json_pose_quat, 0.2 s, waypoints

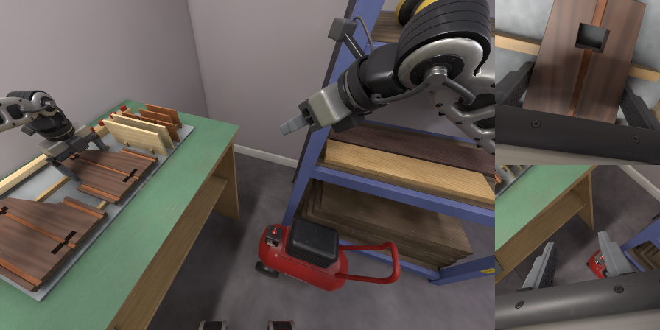R 422 -100 240, 49 40 -77, 63 -78 0, 52. L 503 500 23, 0 0 -100, 94 -34 0, 104. Base. Head 0 49. Camera 118 0 458, 66 0 -75, 0 -100 0
{"right": {"position": [0.422, -0.100, 0.240], "rotation": [0.113, -0.887, -0.315, -0.319], "gripper": 0.052}, "left": {"position": [0.503, 0.500, 0.023], "rotation": [0.001, -0.817, -0.576, 0.002], "gripper": 0.104}, "base": [0.000, 0.000, 0.000], "head": [0.000, 0.851]}

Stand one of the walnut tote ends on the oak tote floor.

{"right": {"position": [0.425, -0.080, 0.233], "rotation": [0.128, -0.872, -0.349, -0.319]}, "left": {"position": [0.503, 0.499, 0.029], "rotation": [0.009, -0.817, -0.576, -0.009], "gripper": 0.094}}
